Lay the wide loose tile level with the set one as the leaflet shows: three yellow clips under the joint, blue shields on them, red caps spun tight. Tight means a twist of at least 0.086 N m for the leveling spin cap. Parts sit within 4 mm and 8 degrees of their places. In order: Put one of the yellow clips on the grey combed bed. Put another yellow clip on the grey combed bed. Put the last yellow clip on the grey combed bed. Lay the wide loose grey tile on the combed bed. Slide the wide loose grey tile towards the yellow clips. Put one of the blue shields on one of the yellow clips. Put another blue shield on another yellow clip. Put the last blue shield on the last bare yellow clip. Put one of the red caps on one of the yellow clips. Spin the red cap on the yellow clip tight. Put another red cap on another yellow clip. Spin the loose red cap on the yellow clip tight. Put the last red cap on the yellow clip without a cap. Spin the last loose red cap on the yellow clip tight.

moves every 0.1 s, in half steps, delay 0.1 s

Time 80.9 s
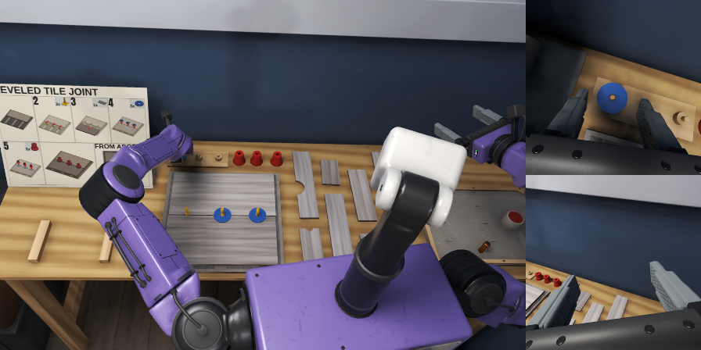C551 R622664428466529590589479540094e675707331 L451746469491580559599500515065e442660365

L495552533
L495548533
L496532523
hold
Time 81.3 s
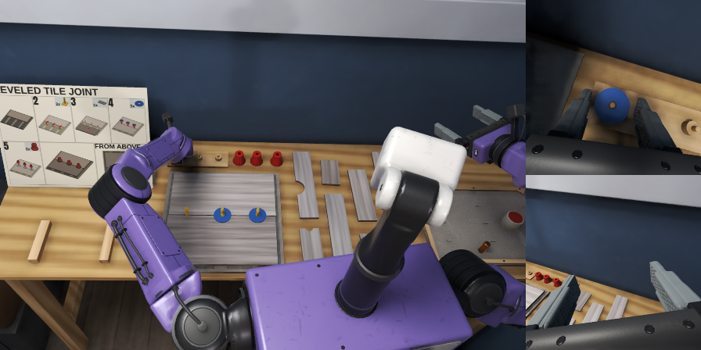C551 R622664428467529590589479540094e675707331 L450753473491580560599500515057e444666369

hold
L500502500500500500486
hold
hold
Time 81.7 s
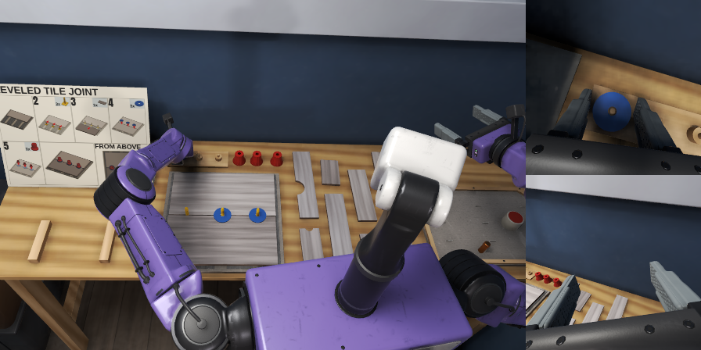C551 R622664428466529590589479540094e675707331 L450755475491580560599500514052e445668370

hold
hold
L500500500500500500493
L500500500500500500504
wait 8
L499484502
L500468497
L505446475
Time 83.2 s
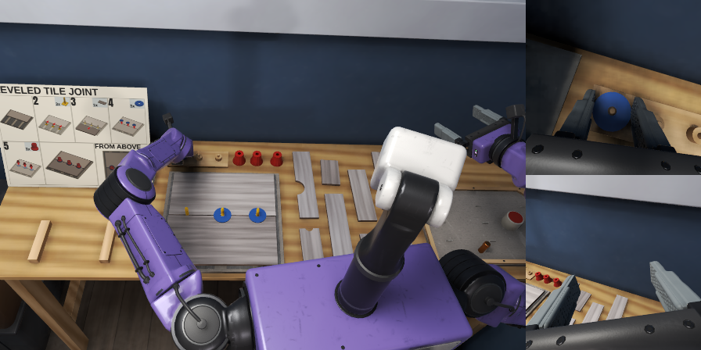C551 R622664428467529590589479540094e675707331 L450754475491580560599500514048e445668370

L513438442e477422459
L521444408
L528460379
L532474364
